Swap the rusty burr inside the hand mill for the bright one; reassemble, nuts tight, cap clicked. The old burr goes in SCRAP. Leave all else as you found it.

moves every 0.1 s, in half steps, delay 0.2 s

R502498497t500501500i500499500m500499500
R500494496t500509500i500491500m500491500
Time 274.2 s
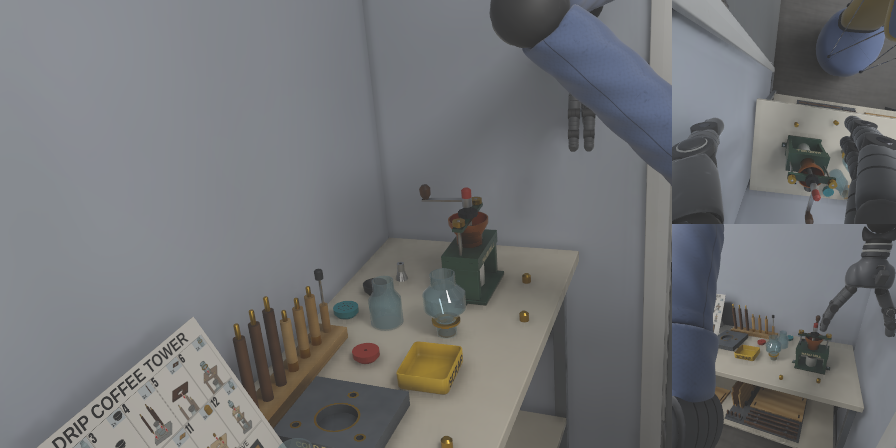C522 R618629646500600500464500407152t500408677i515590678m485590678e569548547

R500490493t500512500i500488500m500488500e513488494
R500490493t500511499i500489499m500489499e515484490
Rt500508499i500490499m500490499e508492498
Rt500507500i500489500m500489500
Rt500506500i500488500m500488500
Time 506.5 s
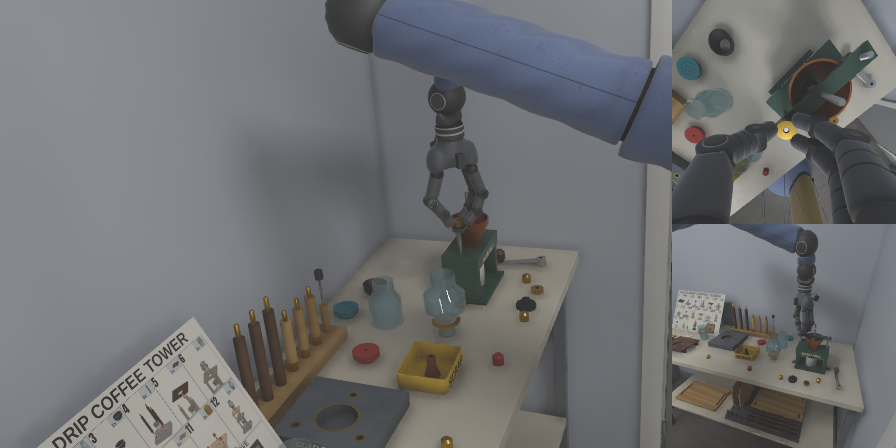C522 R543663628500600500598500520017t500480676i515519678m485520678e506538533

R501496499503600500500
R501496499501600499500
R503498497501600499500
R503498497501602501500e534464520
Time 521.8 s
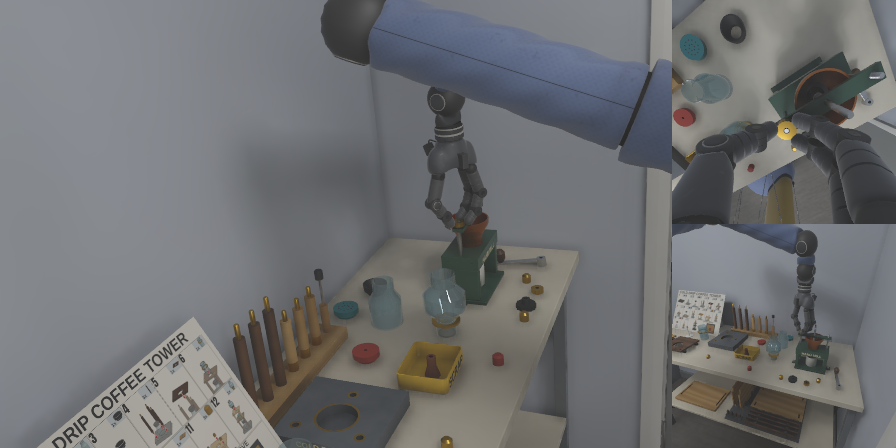C522 R542663628500600500591500541017t500481676i515520678m485521678e505542532

R503496497501600499500e525468515
R501496499501600499500i500494498
R503496497501600499500
R503498497501596499500
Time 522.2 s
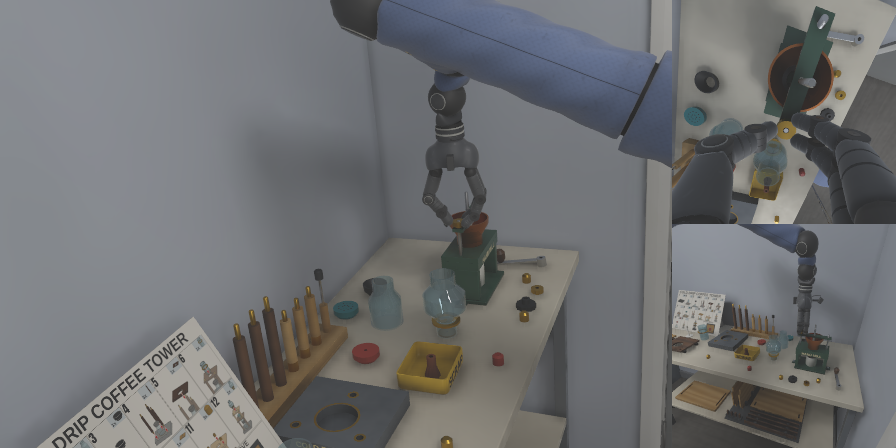C522 R543663629500600500595500470017t500480676i515519677m485520678e510533534

R502498496503578500500e526472517
R502496496501558501500
R502498496500530500500
R500498497500510500500
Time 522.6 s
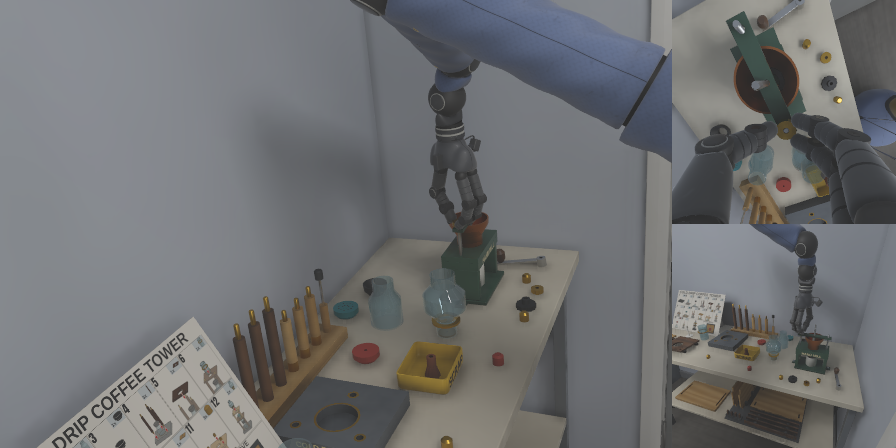C522 R543663629500600500556500417017t500480676i515519677m485520678e515525536

hold
hold
Rt500507498i500496499m500495498
Rt500502500i500499500m500498500
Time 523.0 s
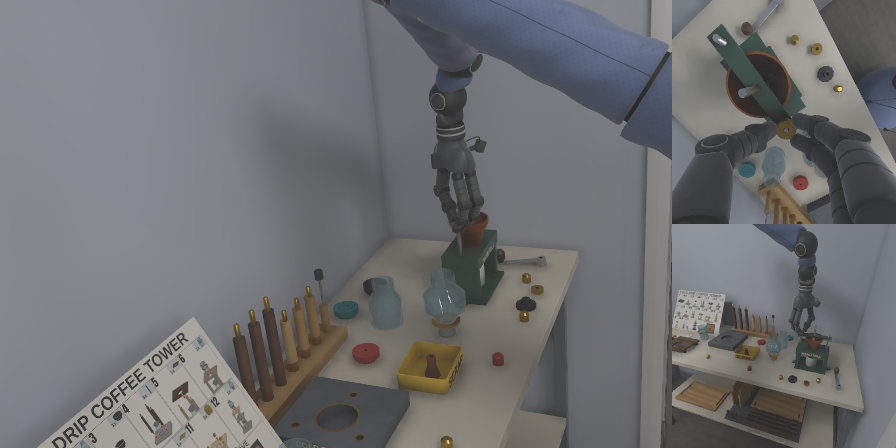C522 R543663629500600500543500410017t500480676i515519677m485520678e517523536

Rt500499500i500501500m500501500
Rt500498500i500502500m500502500
Rt500497500i500504500m500504500
Rt500495500i500504500m500505500
Rt500494500i500506500m500505500
hold
Ri500503500
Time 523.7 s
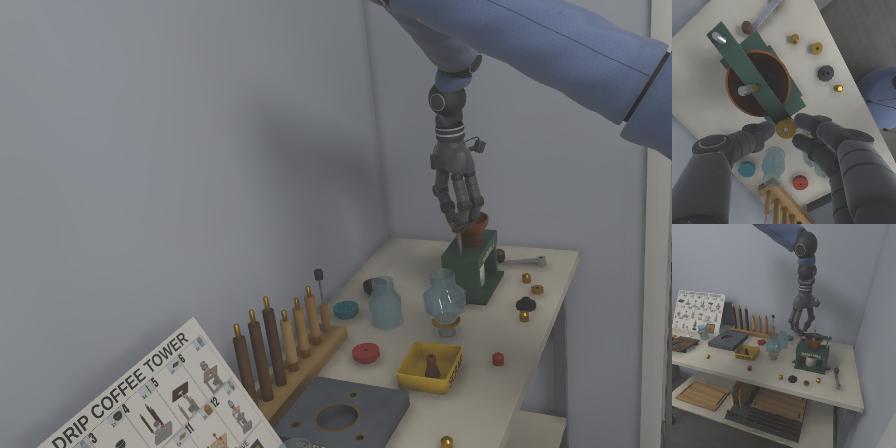C522 R543663629500600500544500410025t500476677i515523678m485523678e517523536

hold
hold
hold
R502478496
R503456497500498500500m500501500
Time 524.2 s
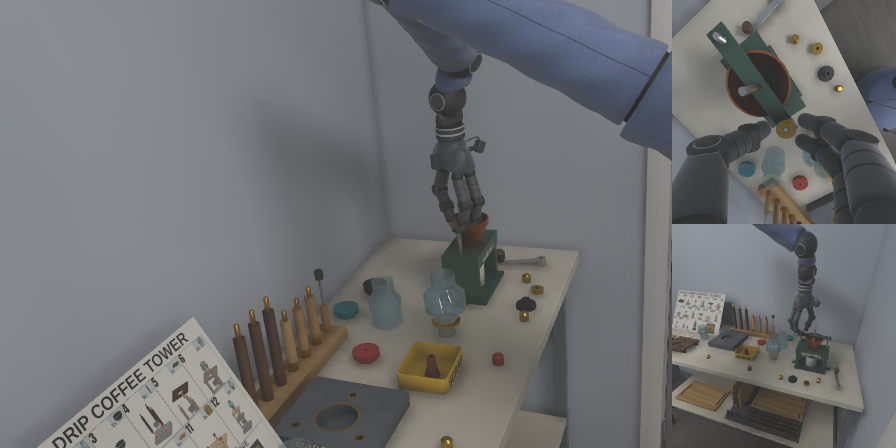C522 R543663629500600500544500410033t500472677i515527678m485527678e517523536

R510430496500492500500
R523420495500482500500
R550434495500476500500
R574466495499470499500
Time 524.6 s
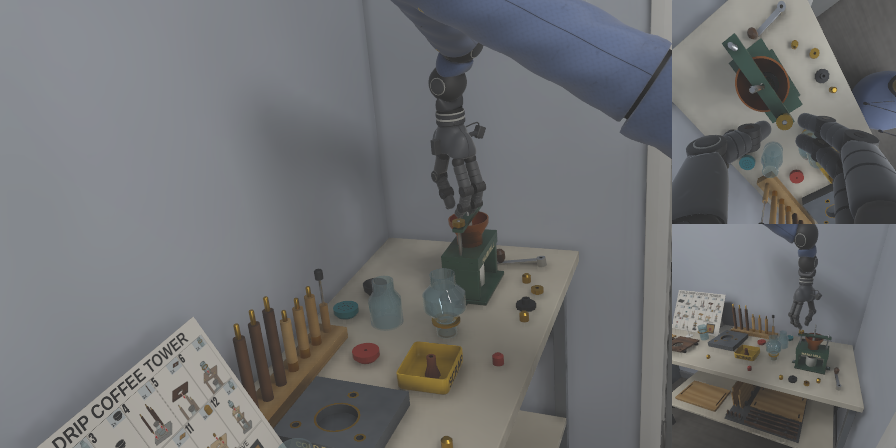C522 R544653629500600500547500412033t500472677i515527678m485527678e518518534

R592506497499462499500
R596538496499456499500e506542554
R591560496500454500500e504556561
R581572494500452500500e500570562
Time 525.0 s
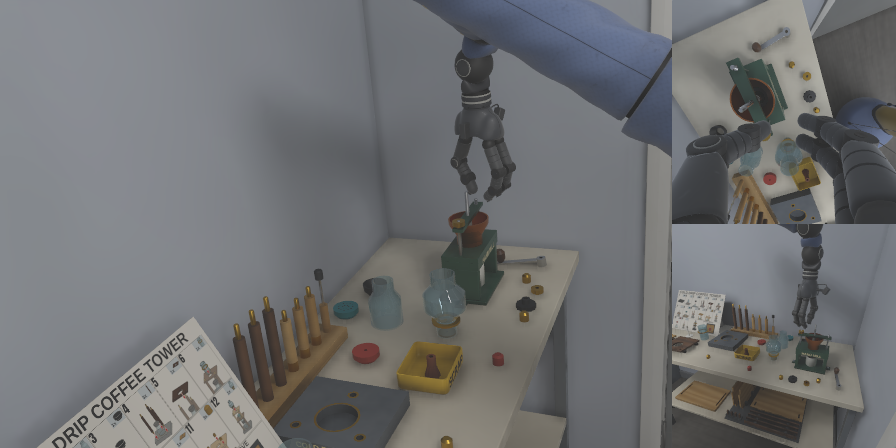C522 R560649629500600500568500427033t500471677i515527678m485527678e519517535

R568584492500450500500e497582562
R557590494500450500500e499584561
R548596497500452500500e499590558
R538600497500456500500e499590552
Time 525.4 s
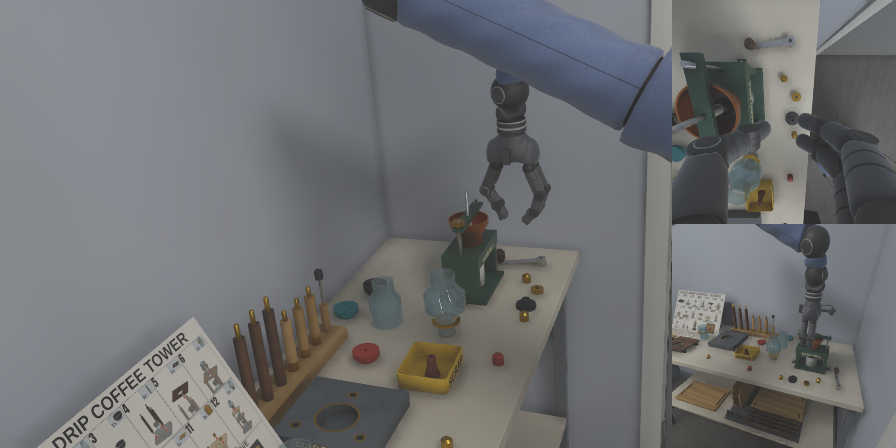C522 R576667628500600500590500456033t500471677i515527678m485527678e519530546

R527598497500464500500e501584545
R516590496500472500500e501576537
R510568496503482500500e503558527
R506542497503490500500
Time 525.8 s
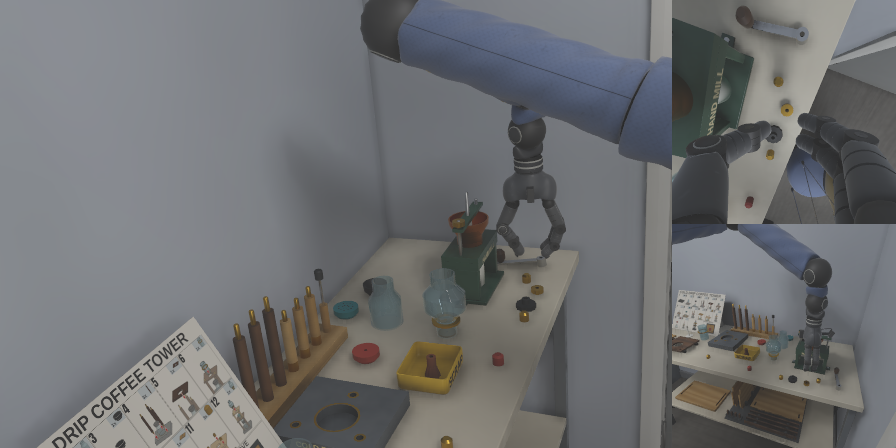C522 R582689628500600499599500484033t500471677i515527678m485527678e519548557

R502518496
hold
R501498499500500500500
hold
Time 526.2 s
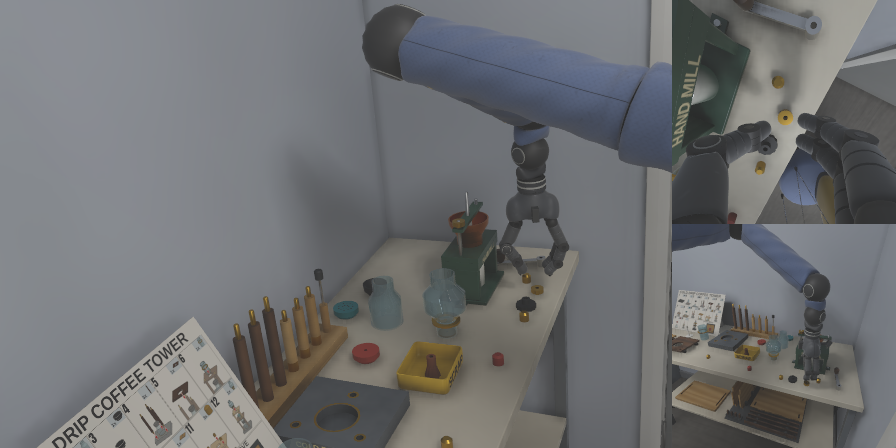C522 R583697628500600500600500491033t500471677i515527678m485527678e519556560

hold
hold
R502512496
R503528497
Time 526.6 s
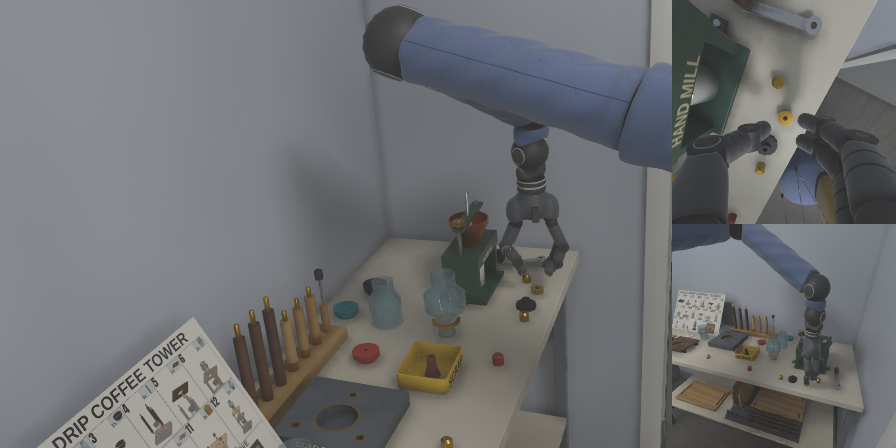C522 R583698628500600500600500491033t500471677i515527678m485527678e519556560

R501542499
R503544500
R503538500
R503524497
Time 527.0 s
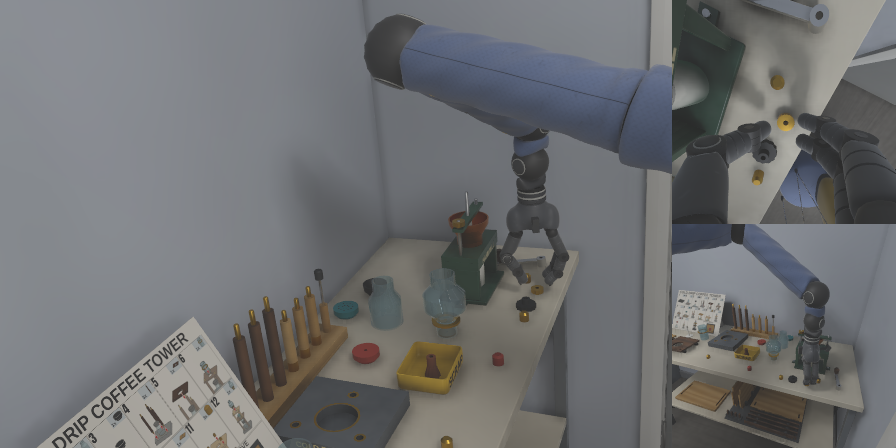C522 R583705628500600500600500491033t500471677i515527678m485527678e519560562

R502510496
hold
Rt500499500
Rt500505500i500495500m500495500
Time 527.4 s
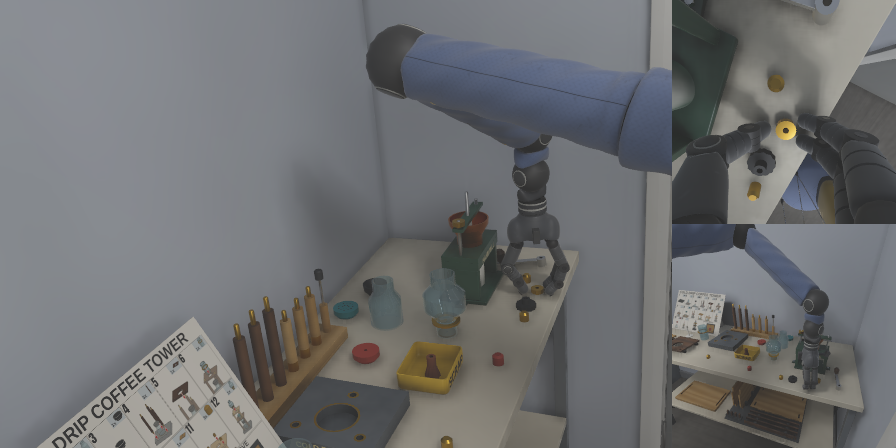C522 R583710628500600500600500491033t500472677i515527678m485527678e520564563

hold
Rt500505500m500495500
Rt500505500i500495500m500495500
Rt500505500i500495500m500495500
Rt500505500m500495500
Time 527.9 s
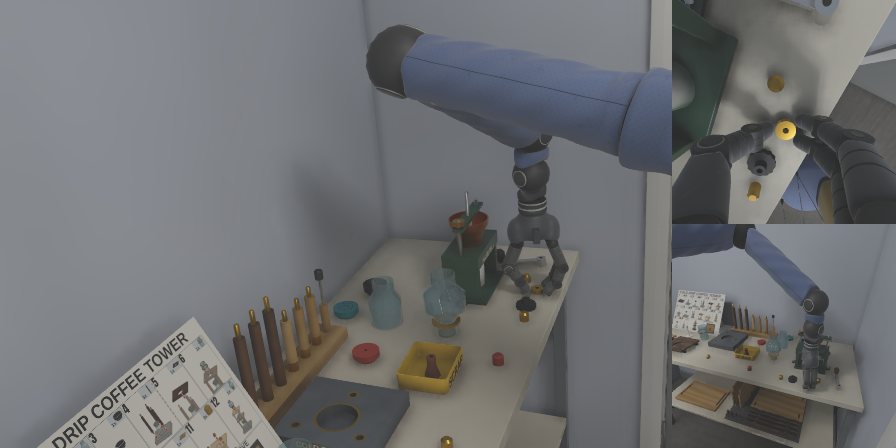C522 R583710628500600500600500491025t500476677i515523678m485523678e520564563

Rt500500499i500495500m500500499
Rt500503499i500498499m500498499
Rt500506497i500497498m500495498
Rt500510497i500496498m500493498
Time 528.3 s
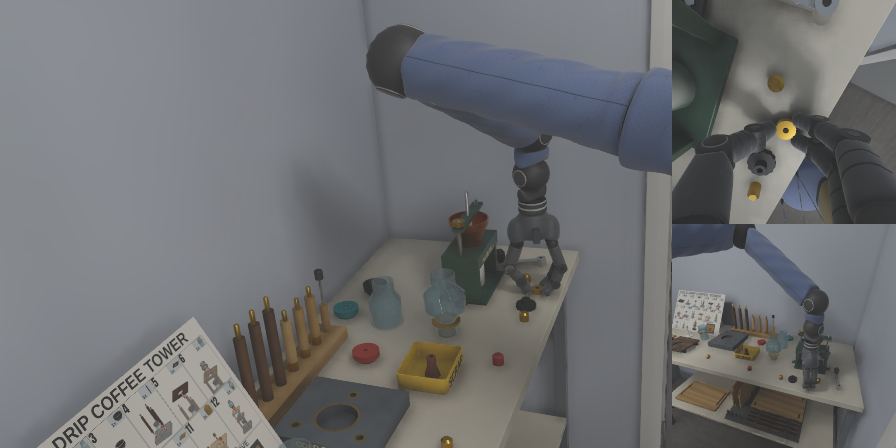C522 R583710628500600500600500491019t500478677i515519678m485520679e520564563

Rt500508498m500495499
hold
Rt500506498
Rm500494498
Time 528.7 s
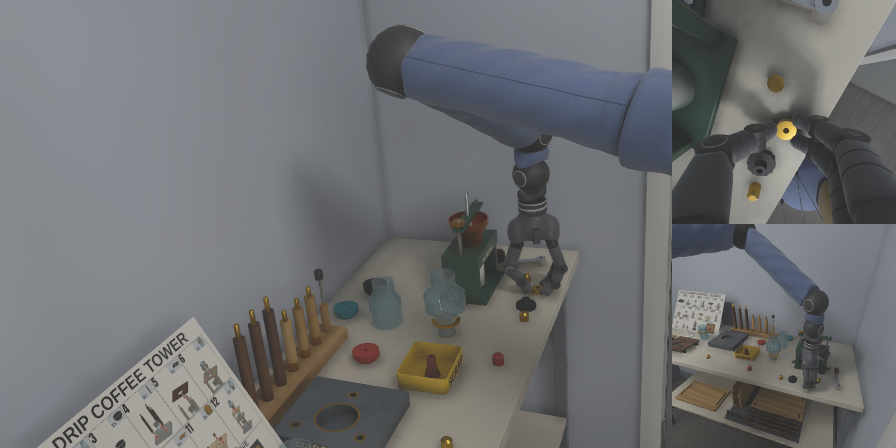C522 R583710628500600500600500491017t500480676i515519678m485520678e520564563

hold
R501488499
R501472499t500507497i500495498
R500450497i500494498m500494498
R502430496
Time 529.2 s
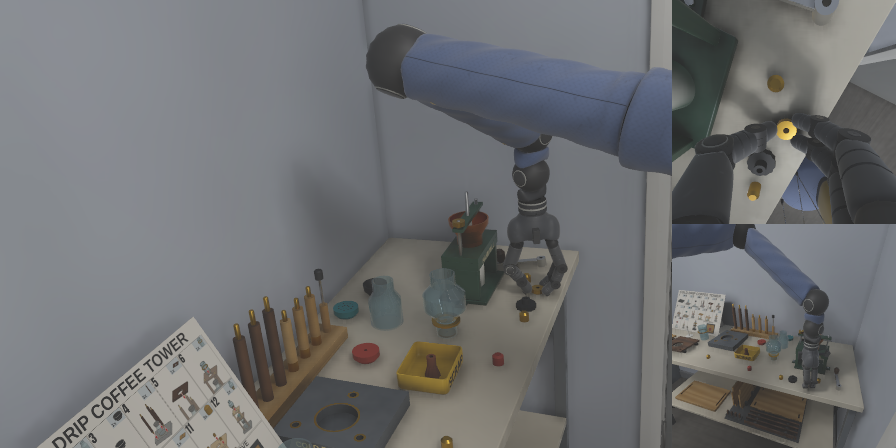C522 R583709628500600500600500491018t500480677i515519678m485520678e519564563

R499416501500494500500e502454487
R494406505499484501500e502452485
R488400514499476501500e501456483
R481398523500468500500e501460483
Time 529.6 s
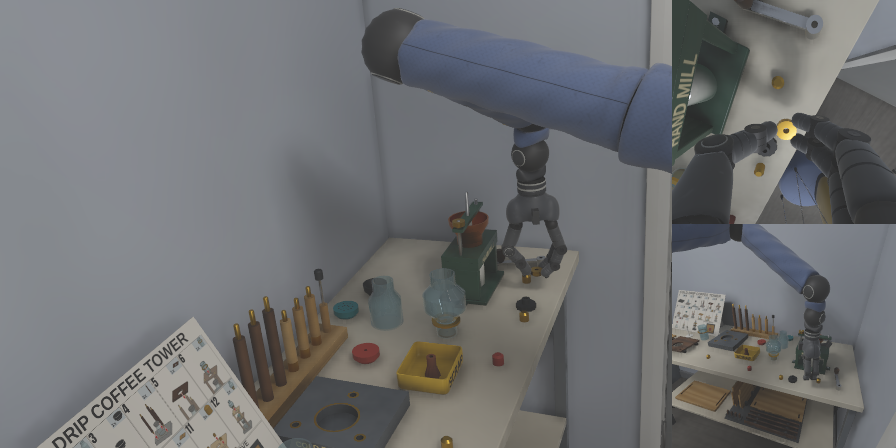C522 R583696628500600500600500493017t500480676i515519678m485520678e518555559

R473400533499462499500e502462485
R469404537499458499500
R464408541499456501500
R458410546499454501500
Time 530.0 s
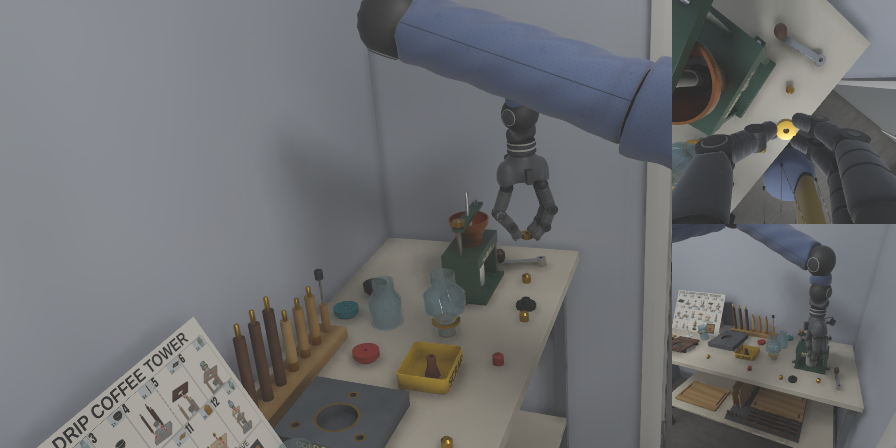C522 R579675633500600500599500515017t500480676i515519678m485520678e518545554

R458418552500454500500
R454424556500456500500e531460513
R449438557499462501500e544448522
R452458557500468503500e540470529
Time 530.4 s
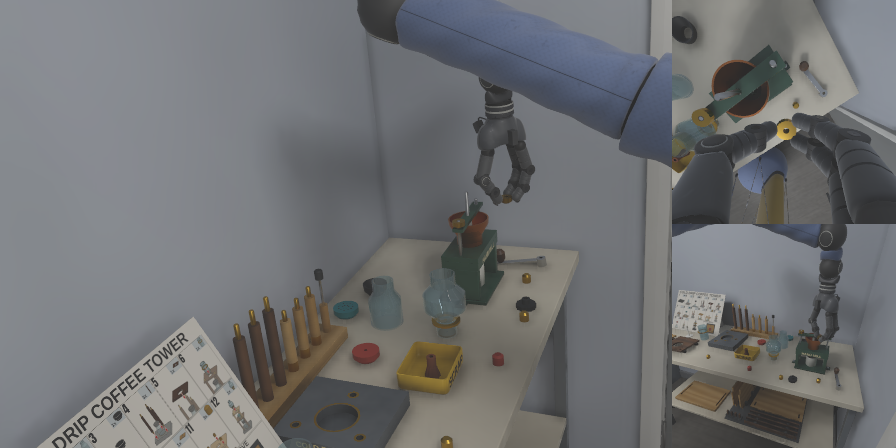C522 R570656643500600500588500547017t500480676i515519678m485520678e519539552

R458492549501474501500e523508531
R470526533501480501500
R484542518501486501500
R494538505501492501500
